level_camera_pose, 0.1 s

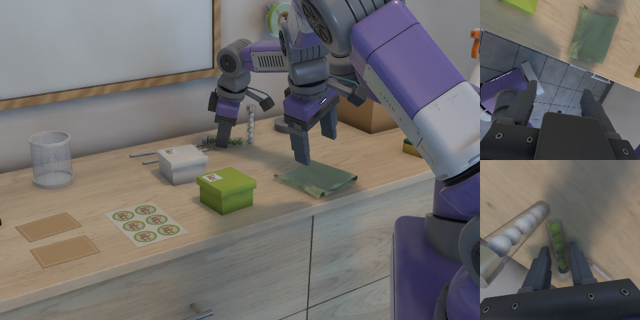R -33 560 1494, -14 94 30, -13 28 -95, 30. L 142 430 1118, 17 93 34, 64 -36 68, 70. Camera 581, 0 38 92, 100 -1 0
R492640623486594530487528405030 L535607530517593534564464568070

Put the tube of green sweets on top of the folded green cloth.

R492640623486594530487528405027
